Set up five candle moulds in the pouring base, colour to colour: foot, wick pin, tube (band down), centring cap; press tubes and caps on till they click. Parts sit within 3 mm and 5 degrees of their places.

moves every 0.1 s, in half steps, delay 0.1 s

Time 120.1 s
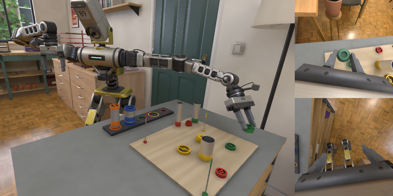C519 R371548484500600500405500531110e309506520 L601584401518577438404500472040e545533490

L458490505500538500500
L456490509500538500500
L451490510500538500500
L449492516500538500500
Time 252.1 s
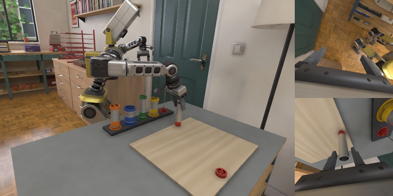C519 R542583447536591521450500587029e452531420 L494558629513599488434500425110e436529679

R500500500500500500490
R500500500500500500490
R500500500500500500490
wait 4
R500492500
R500482500
R499466502
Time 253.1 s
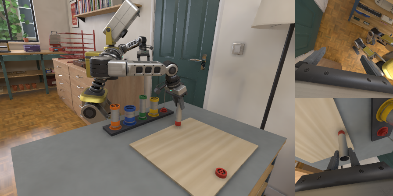C519 R542581447536591521450500587029e452531420 L494558629513599488434500425110e436529679

R497454505499498502500
R496448514500494500500
R494446523500492500500
R489444533500490500500
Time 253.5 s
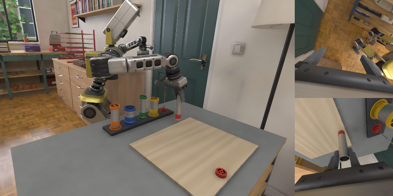C519 R541570450535591522447500585029e453531420 L494558629513599488434500425110e436529679

R486442540500486500500
R482442549500482500500
R479442554500480500500
R479444561500478500500
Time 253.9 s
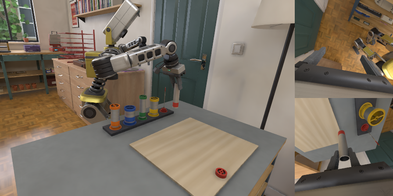C519 R537557461532591526437500577029e456531420 L494558629513599488434500425110e436529679

R476444566500476500500
R474442572500474500500
R472442575502474501500
R474448572502474501500e548488515
